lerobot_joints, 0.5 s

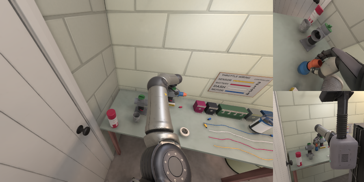R joints 111 56 -69 57 -96 93 44, 243 -621 92, 1 1 -100, 88 48 1, 26, tips 13 20 104, 18 58 105, 3 59 105, -11 51 102. Torso joints 697. Base. Head -57 41. Camera 95 -74 641, 41 -63 -66, -84 -54 0
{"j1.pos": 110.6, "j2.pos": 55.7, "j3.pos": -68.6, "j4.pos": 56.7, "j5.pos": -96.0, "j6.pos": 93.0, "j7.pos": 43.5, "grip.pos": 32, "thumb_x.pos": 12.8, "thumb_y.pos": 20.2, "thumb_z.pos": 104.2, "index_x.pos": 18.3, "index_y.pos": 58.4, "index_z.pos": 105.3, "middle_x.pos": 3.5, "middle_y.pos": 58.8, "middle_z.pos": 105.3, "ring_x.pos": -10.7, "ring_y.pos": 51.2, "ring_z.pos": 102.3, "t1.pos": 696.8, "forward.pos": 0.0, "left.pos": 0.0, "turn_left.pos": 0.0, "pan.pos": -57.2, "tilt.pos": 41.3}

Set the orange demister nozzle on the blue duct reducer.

{"j1.pos": 108.4, "j2.pos": 57.0, "j3.pos": -65.7, "j4.pos": 55.5, "j5.pos": -96.1, "j6.pos": 91.6, "j7.pos": 43.3, "grip.pos": 14, "thumb_x.pos": 15.9, "thumb_y.pos": 53.2, "thumb_z.pos": 90.2, "index_x.pos": 17.0, "index_y.pos": 37.2, "index_z.pos": 97.7, "middle_x.pos": 4.1, "middle_y.pos": 45.8, "middle_z.pos": 100.3, "ring_x.pos": -10.8, "ring_y.pos": 51.2, "ring_z.pos": 102.3, "t1.pos": 696.7, "forward.pos": -0.1, "left.pos": -0.1, "turn_left.pos": 0.0, "pan.pos": -57.2, "tilt.pos": 41.3}
